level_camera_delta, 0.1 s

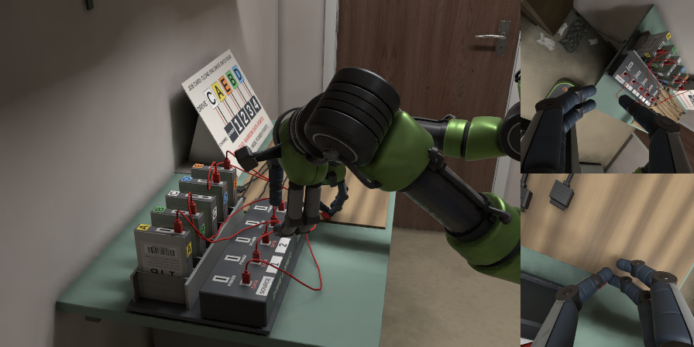R 150 657 1195, 7 97 22, 96 -12 26, 0, tips 0 -1 144, 12 21 146, -12 6 146. L 24 368 664, -19 92 33, -30 -38 88, 32, tips 0 25 146, 12 -24 147, -12 -23 147. Base. Camera 690, -1 43 90, 100 2 0

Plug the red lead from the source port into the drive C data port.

R511505527501495498500t500520491i500500500m500493498 L500500503500500500501t500500500i500500500m500499500 B500500499
